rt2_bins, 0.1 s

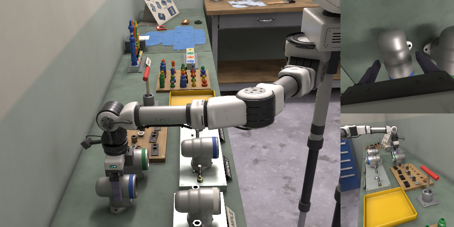R 807 284 68, 1 -1 -100, 1 -100 1, 92. Base. Camera 600 1145 746, 6 -88 -46, -100 -4 -5

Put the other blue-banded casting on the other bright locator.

0 128 128 127 128 128 128 42 128 128 128
